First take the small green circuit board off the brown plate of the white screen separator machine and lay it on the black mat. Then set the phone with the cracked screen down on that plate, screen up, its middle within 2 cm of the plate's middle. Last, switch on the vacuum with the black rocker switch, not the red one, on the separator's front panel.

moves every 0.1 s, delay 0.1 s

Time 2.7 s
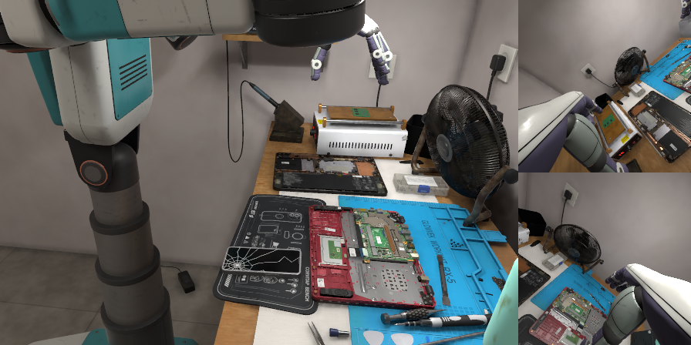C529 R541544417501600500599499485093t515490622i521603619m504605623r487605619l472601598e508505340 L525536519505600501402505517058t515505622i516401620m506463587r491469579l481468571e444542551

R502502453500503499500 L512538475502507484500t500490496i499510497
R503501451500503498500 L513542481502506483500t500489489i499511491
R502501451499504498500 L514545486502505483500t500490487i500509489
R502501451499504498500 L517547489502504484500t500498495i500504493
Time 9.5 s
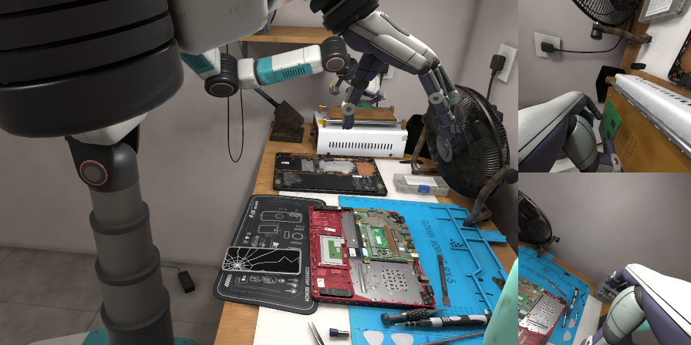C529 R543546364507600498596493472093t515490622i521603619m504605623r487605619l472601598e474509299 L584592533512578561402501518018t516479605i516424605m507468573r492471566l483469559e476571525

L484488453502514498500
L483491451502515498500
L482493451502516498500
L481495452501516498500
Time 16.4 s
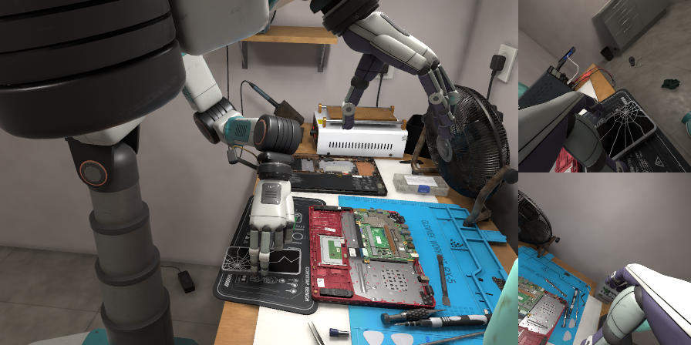C529 R543546364507600498596493472093t515490622i521603619m504605623r487605619l472601598e474509299 L503622392502600500514500599088t515504622i524401620m506401622r491468578l481468570e476591487

L499507500t500499500i500503501m500501500
hold
R500500499
L500503501t500499500i500499499m500502500
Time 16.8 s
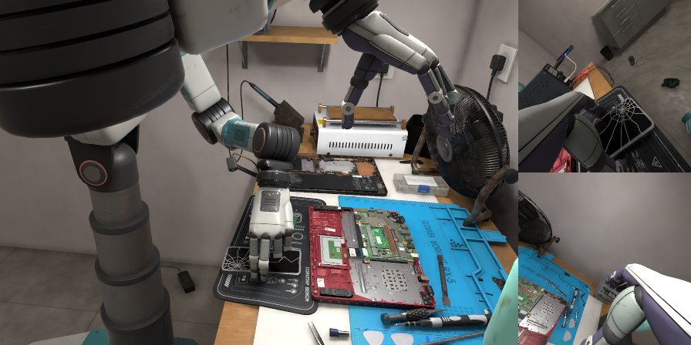C529 R543546364507600498596493473093t515490622i521603619m504605623r487605619l472601598e474509299 L503625392503600500514499599083t515502622i524404621m506404622r491468578l481468570e475591487

Lt500495500i500502500m500506500
hold
Li500503501m500506500
Lt500495500i500505501m500506500
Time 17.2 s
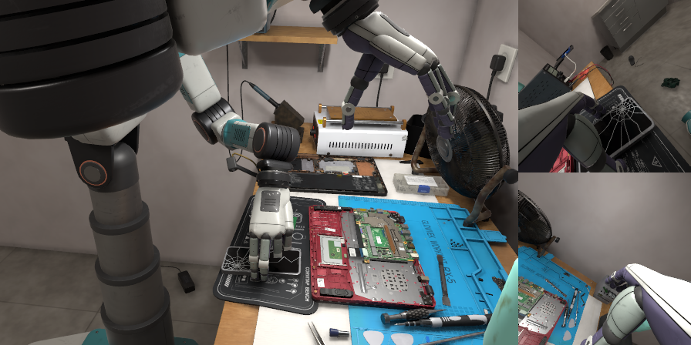C529 R543546363507600498596493472093t515490622i521603619m504605623r487605619l472601598e474509299 L503625392503600500514499599081t515501622i524405621m506406622r491468578l481468570e475591487

Lt500495500i500508501m500506500
Li500510501m500506501
Lt500495500i500506501m500506501
hold
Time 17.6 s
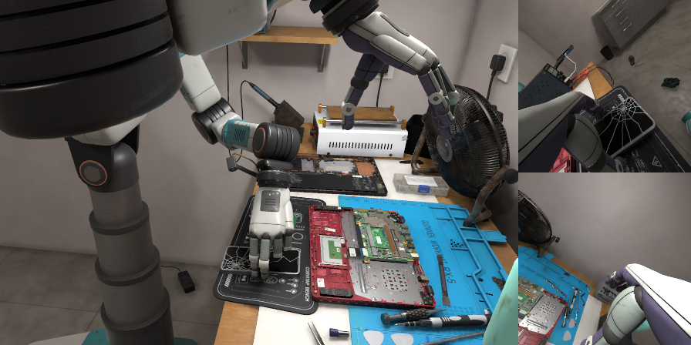C529 R543546363507600498596493472093t515490622i521603619m504605623r487605619l472601598e474509299 L503625392503600500514499599073t515498622i524412622m506410622r491468578l481468570e475591487

Lt499500500m500505500
L500503501500501500500i500502500
Li500501500m500505500
Lt500498500i500501500m500501500
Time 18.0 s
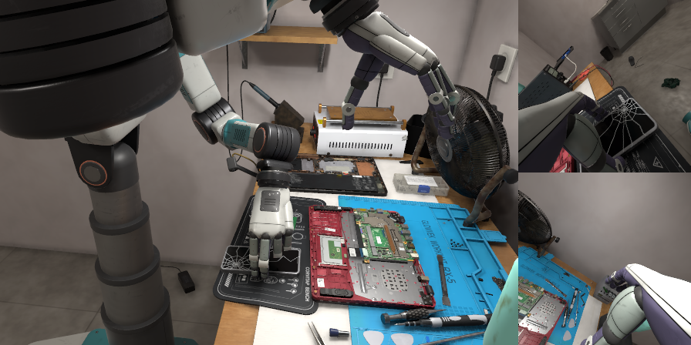C529 R543546363507600498596493473093t515490622i521603619m504605623r487605619l472601598e474509299 L503625391503600500515500599070t516498622i524413623m506413623r491468578l481468570e475591487

L500503502t499493501i500504501m500502500r500501498l501500499
Lt499489501i499506501m500504500r500501496l502501496
Lt500490500
R501500500 L500504501t501490500m500505500r500501496l502501496
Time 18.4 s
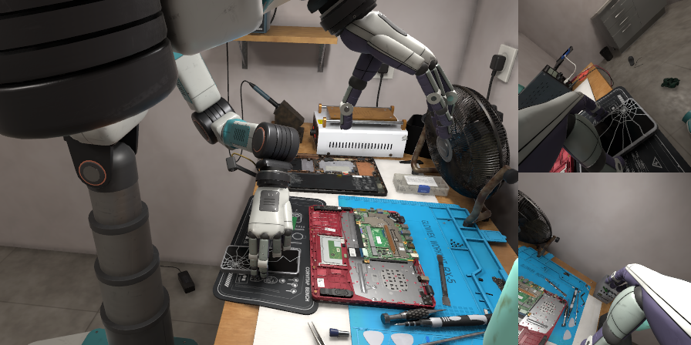C529 R542546363507600498596493472093t515490622i521603619m504605623r487605619l472601598e473509299 L503625392503600500515500599069t515497622i524414623m506413623r492469575l483469567e475591487

R502500501 Li500505500r500501496l502501496
L500504501
Lr500501496l501501496
hold
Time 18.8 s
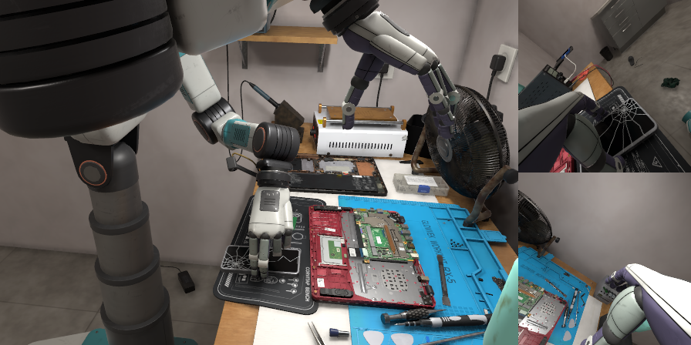C529 R543546364507600498596493473093t515490622i521603619m504605623r487605619l472601598e474509299 L503625392503600500515500599068t515497622i524414623m507413623r492470573l484470563e475591487

Lr500501496l500500497
Lr500501496l500500498
L500501501
L500497501r500501496l500499498
L500491501
L500486500
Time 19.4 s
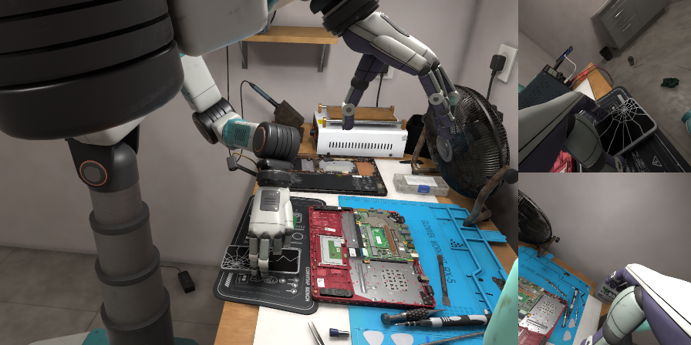C529 R543546363507600498596493473093t515490622i521603619m504605623r487605619l472601598e474509299 L503624392503600500515499599068t515496622i524414623m506413623r492472568l483470559e475591488

L500483500i499506500r500500497l500500499
L500480500
L499485500
L499494500
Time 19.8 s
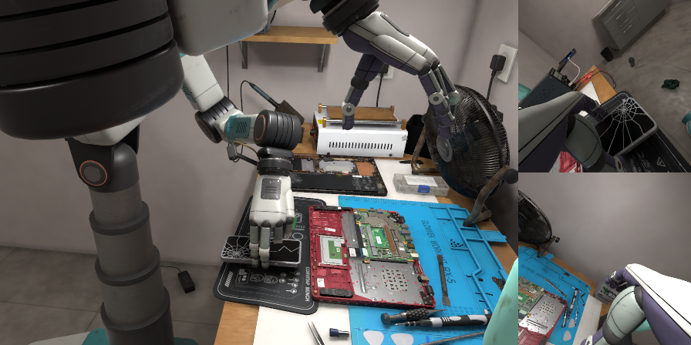C529 R543546363507600498596493472093t515490622i521603619m504605623r487605619l472601598e474509299 L503617392503600500515500599068t515496622i524414623m506413623r492472565l483469557e477590487

hold
hold
L503484503500496500500e500500499
L508470508499492500500e502499501
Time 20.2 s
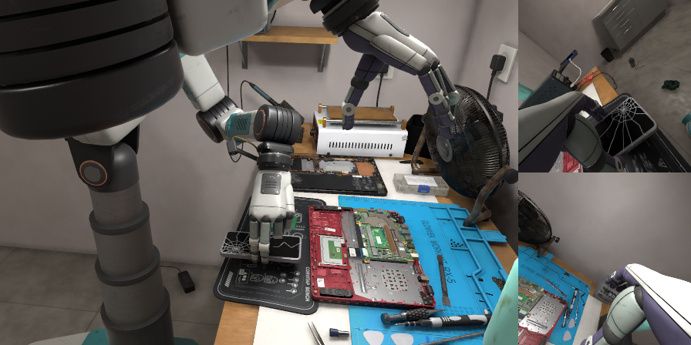C529 R543546363507600498596493472093t515490622i521603619m504605623r487605619l472601598e474509299 L503615392503600500514500599068t515496623i524414623m506413623r492472565l483469556e478590487

L513471513499488500500
L518478518499483500500
L520483521499481500500
L519488521498482500500
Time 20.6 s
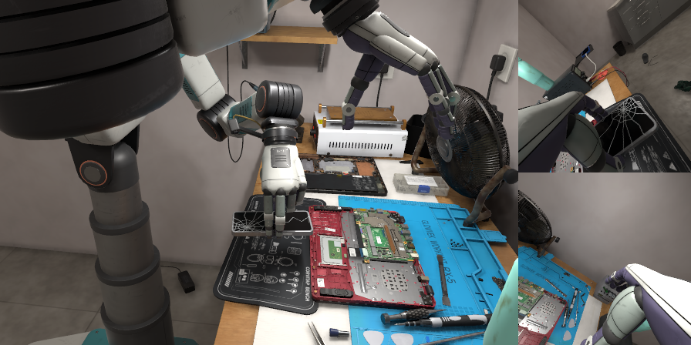C529 R543546363507600498596493472093t515490622i521603619m504605623r487605619l472601598e474509299 L509605397503600499496501600068t515496623i524414623m506413623r492472565l483469556e478589489

L519491521498482500500
L519492521499481499500
L519493522499481499500
L520494522499482499500
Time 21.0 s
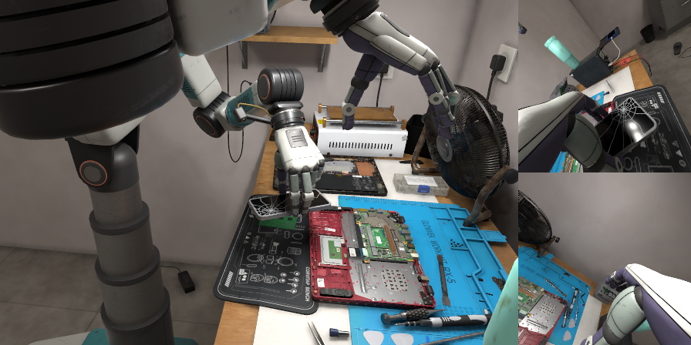C529 R543546363507600498596493472093t515490622i521603619m504605623r487605619l472601598e474509299 L518600406504600497468504595068t515496623i524414623m506413623r492472565l483469556e475589495

L519495522499482499500
L519495522499482499500
L519496523499482499500
L519495524499481498500
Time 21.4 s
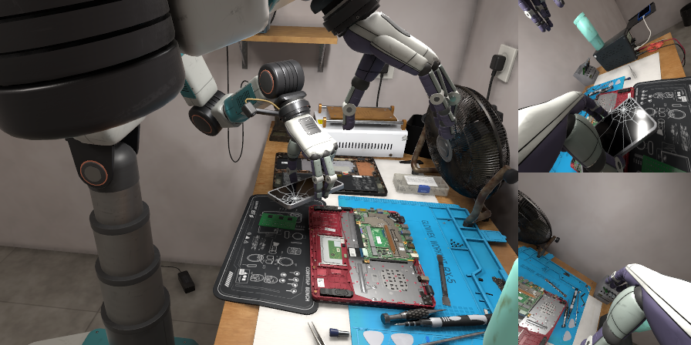C529 R543546363507600498596493473093t515490622i521603619m504605623r487605619l472601598e474509299 L527598416506600496443506582068t515497623i524414623m506413623r492472565l483469556e471589498

L519495525499481498500e490503500
L520495524499482498500
L520495524499482498500
L519495525499482498500
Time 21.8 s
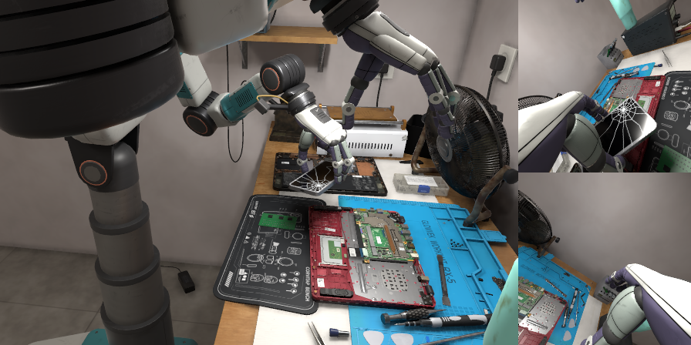C529 R543546363507600498596493473093t515490622i521603619m504605623r487605619l472601598e474509299 L537596427509600496422510561068t515497623i524414623m506413623r492472565l483469556e467590499

L519495526499482498500
L519495526500482498500
L519495527500481498500
L519495528500481498500
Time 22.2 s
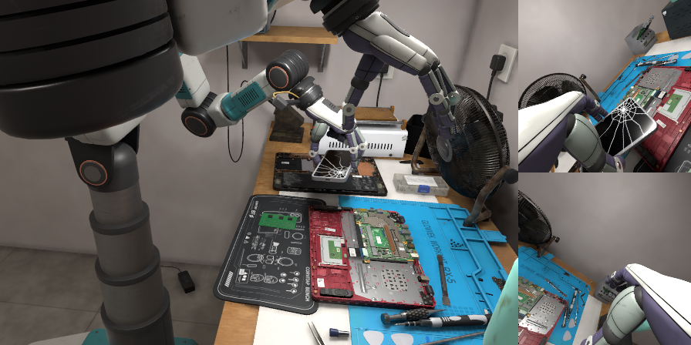C529 R543546363507600498596493472093t515490622i521603619m504605623r487605619l472601598e474509299 L546595438513599497408513537068t515497623i524414623m506413623r492472565l483469556e466591499

L519495528500482498500
L518494528500482498500
L518494529500481499500
L518495529501481499500
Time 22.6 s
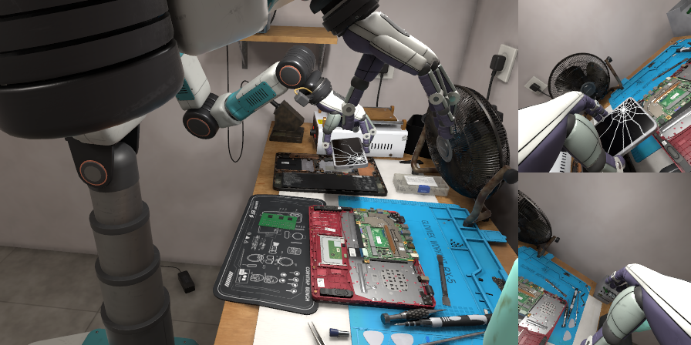C529 R543546363507600498596493472093t515490622i521603619m504605623r487605619l472601598e474509299 L556592452515599501401515506068t515497623i524414623m506414623r492472565l483469556e468591496

L517495530501482498500
L517494531501482498500
L516495531501481499500
L516495532500481499500
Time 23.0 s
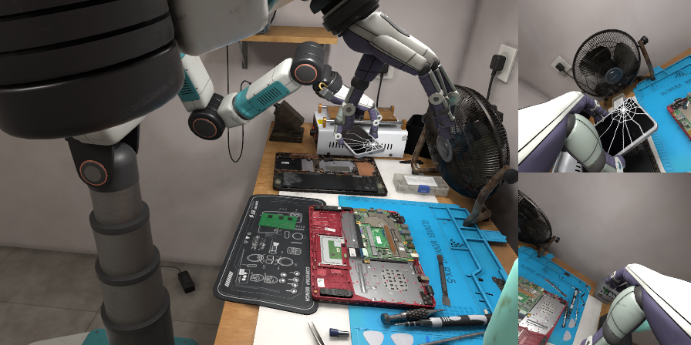C529 R543546364507600498596493473093t515490622i521603619m504605623r487605619l472601598e474509299 L565590466516598507404517477068t515497623i524414623m506414623r492472565l483469556e473590493

R499499500 L515495532500482499500
L514495533501482500500
R500500500 L514496534501481500500
R500500500 L514496535500481500500e516492501
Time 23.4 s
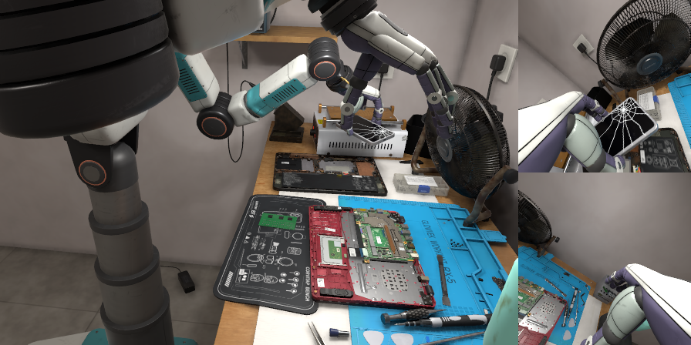C529 R542546363507600498596493472093t515490622i521603619m504605623r487605619l472601598e474509299 L571589479514598510413518454068t515497623i524414623m506414623r492472565l483469556e477589491

L512495536500482500500e517491503
R500499501 L511495537500482500500e517491501
L510497537499481501500e517490501
R499499499 L510497536499481501500
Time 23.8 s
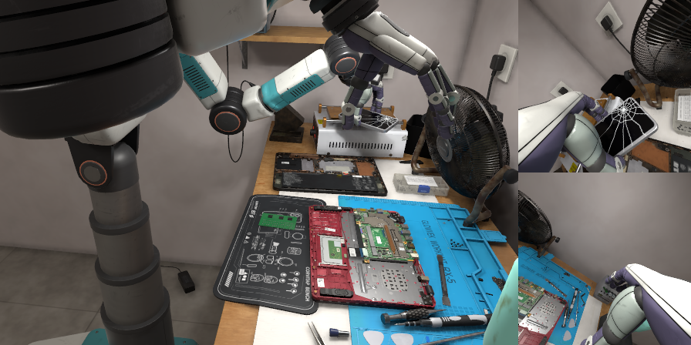C529 R543546364507600498596493473093t515490622i521603619m504605623r487605619l472601598e474509299 L577588495510599514430517431068t515497623i524414623m506414623r492472565l483469556e485585492

L509498537499482501500
L508499538499482501500
L507501539498482501500
L506502539497482501500
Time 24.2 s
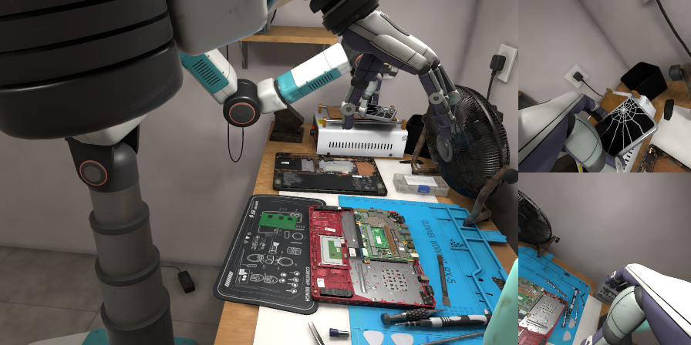C529 R543546363507600498596493473093t515490622i521603619m504605623r487605619l472601598e474509299 L581588512504599513452514413068t515497623i524414623m506414623r492472565l483469556e493580492

L504505537497483501500
L503507534496484501500
L502509528496487501500
L501510522497490500500t499491499i501506500r500499498
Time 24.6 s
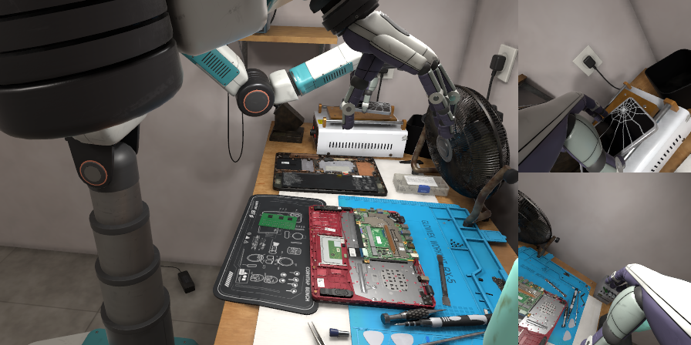C529 R543546363507600498596493472093t515490622i521603619m504605623r487605619l472601598e474509299 L584591529499600507479507402068t515497623i524414623m506414623r492472565l483469556e502571494

L500510516497492500500
L499509511497494500500
L499509507497496500500
L499508504498498500500
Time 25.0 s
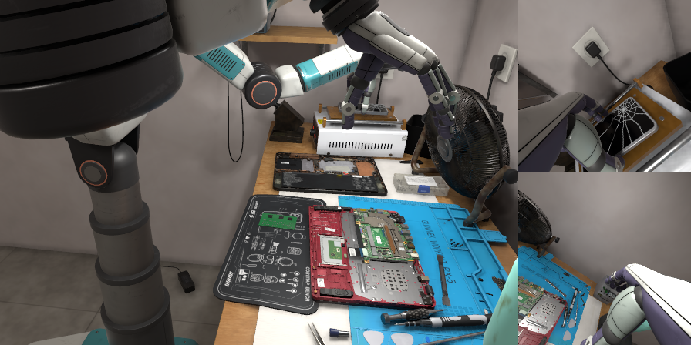C529 R543546363507600498596493472093t515490622i521603619m504605623r487605619l472601598e474509299 L584595535497600503489502401068t515496622i525414623m507413623r492471564l483469556e503569495

L499504502499499500500
hold
hold
Lt500496500i499503501m500503500
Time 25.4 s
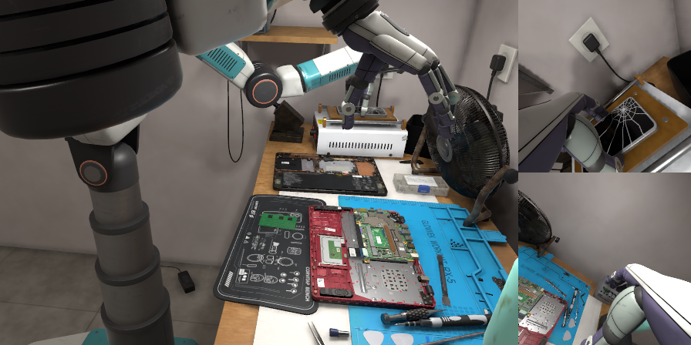C529 R543546363507600498596493472093t515490622i521603619m504605623r487605619l472601598e474509299 L584598537497600500492500400068t515496622i525414622m507413623r492471564l483469556e504569495

L500499500t500501500i500501500m500501500r500500501
Li500499500m500499500r500500501
Lt500501500r500500499
Lt500501500i500499500m500499500r500500499
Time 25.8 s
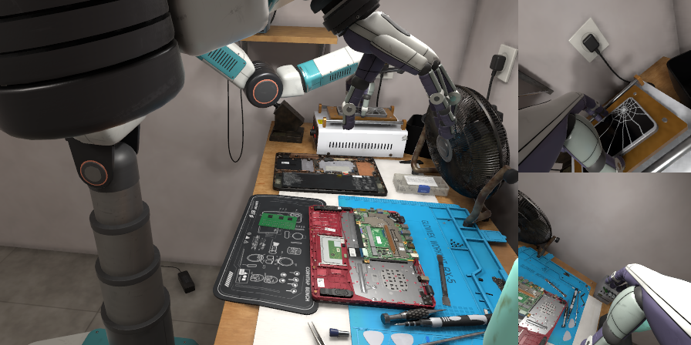C529 R543546363507600498596493473093t515490622i521603619m504605623r487605619l472601598e474509299 L584598537497600500492500400070t515497622i525412623m507412623r492471565l483469556e504569495

Lt500501500i500499500m500498500
R500500500 Lt500505500i500495500m500495500r500500501
L501500499t500506500i500491499m500492500r499499505l500499505
Lt500504500i499493499r499499506l500501507
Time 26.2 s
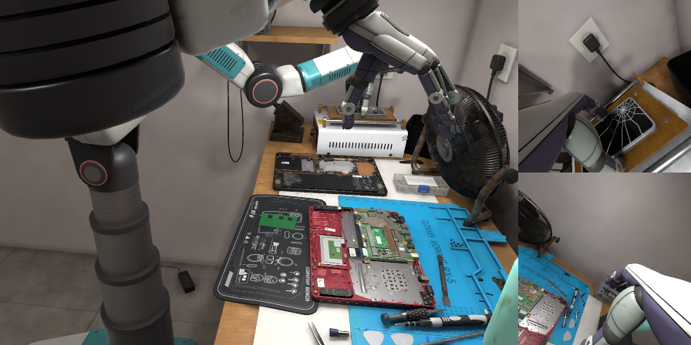C529 R543546364507600498596493473093t515490622i521603619m504605623r487605619l472601598e474509299 L584598537497600500491500400077t515500622i525409622m507409623r493472565l483469556e504569495

Lt500500499r499497507l499499507
L499499500r499499507l500500504
L499497500r500499507l500499503
L499495501t500499500l501500505
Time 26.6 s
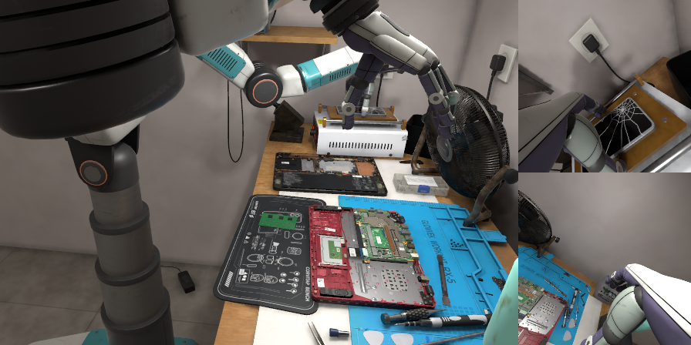C529 R543546364507600498596493472093t515490622i521603619m504605623r487605619l472601598e474509299 L584597536497600500491500400083t515502622i524404621m507403623r491469574l482469564e504569495

L499492501r500499503l500499506
L496488499501502499500i500501500l500499505
L492485497504505498500
L487485494507509497500
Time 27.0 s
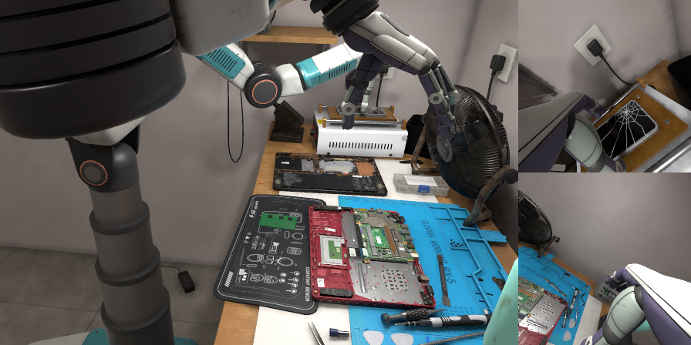C529 R543546364507600498596493472093t515490622i521603619m504605623r487605619l472601598e474509299 L583593536498600502489502401082t515501622i524404621m507403623r491469578l482468569e503569495

L482487492509512496500e469523510
L478491491510514496500t500497500i500503501m500502499
L477494491510515496500t500496500m500504499
L478496491510514496500
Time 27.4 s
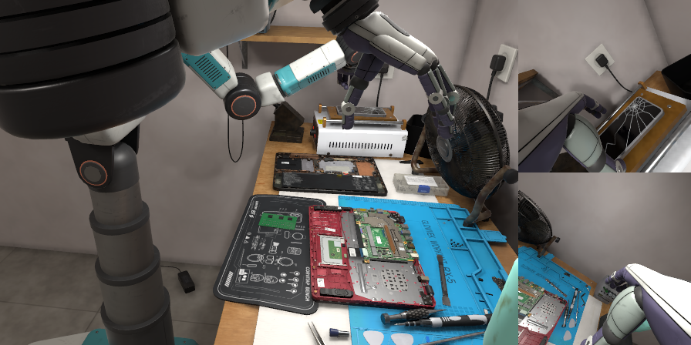C529 R543546364507600498596493473093t515490622i521603619m504605623r487605619l472601598e474509299 L575588533506599516471517406080t515500622i524406622m507404623r491468578l482468570e491578499

L479498491510514496500t500495501i500504501m500501501r500500499
L479500491509514495500t500499500i500501500m500501500
L479501492509514495500
L479502493509514495500
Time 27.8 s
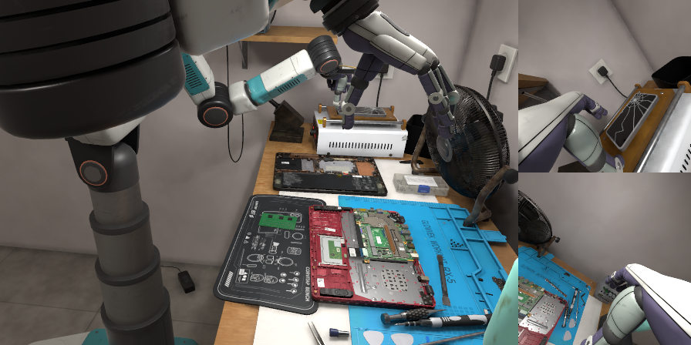C529 R543546364507600498596493472093t515490622i521603619m504605623r487605619l472601598e474509299 L566588530519594527453533418073t515496622i524409623m507407623r491468578l482468570e473586505

L480503493509515495500t500501500i500499500
R499499500 L480504493509515494500
L480504494509514493500e453496516
R501500500 L482505494508514494500
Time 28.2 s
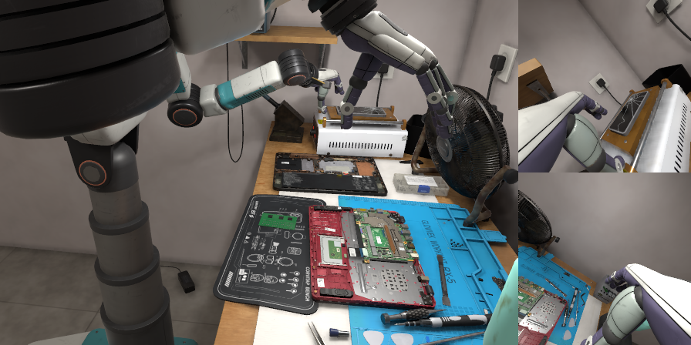C529 R542546363507600498596493472093t515490622i521603619m504605623r487605619l472601598e474509299 L557589527534587534440549436074t515497622i524408622m507408622r491468578l482468570e453588511

L483507495508514494500
L483508495508514493500
L483508495507514492500
R500500500 L485509496507514492500
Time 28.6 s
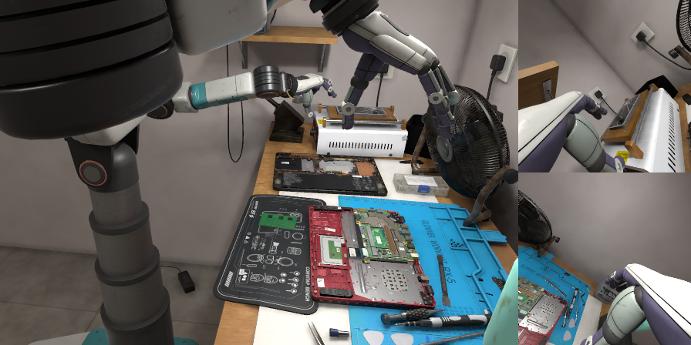C529 R543546364507600498596493473093t515490622i521603619m504605623r487605619l472601598e474509299 L550591525551579535434562457074t515497622i524408622m507408622r491468578l482468570e433585517

L486510496507515492500
L487512496507515491500
L489513497507514491500
L491513498506514490500
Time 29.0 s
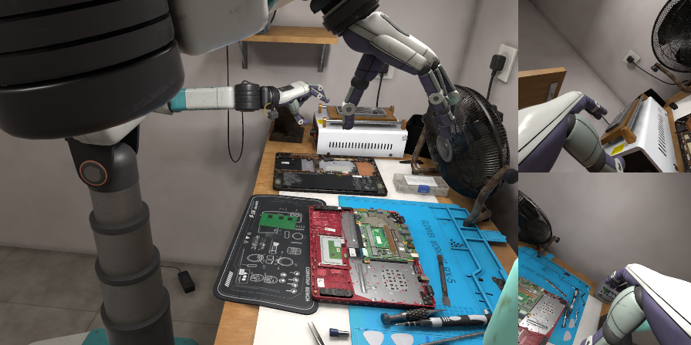C529 R543546364507600498596493473093t515490622i521603619m504605623r487605619l472601598e474510299 L545597523570566529437575482074t515497622i524408622m507408622r491468578l482468570e414582512

L493514499506515490500
L495517499505514492500
L498517498504511493500e519522445
L500511498503508494500e517513468
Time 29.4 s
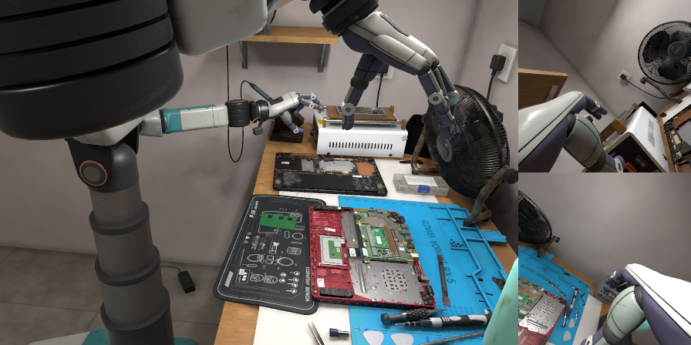C529 R543546363507600498596493472093t515490622i521603619m504605623r487605619l472601598e474510299 L543603523581555519444583498074t515497622i524408622m507408622r491468578l482468570e413591492

Le508505488
L500500500
hold
hold
L508501500
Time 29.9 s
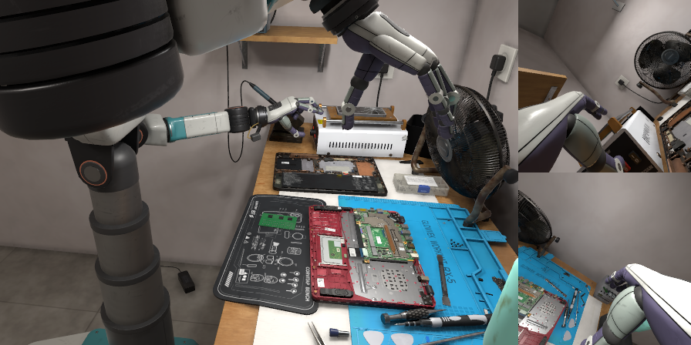C529 R543546363507600498596493472093t515490622i521603619m504605623r487605619l472601598e474509299 L543604522584552516447585502074t515497622i524408622m507408622r491468578l482468570e417594483

L515503499t500498500i500502500m500502500
L516505499t500495500m500503500
L512506500t500499500i500501500m500502500
L508505500t500497500i500503501m500504501
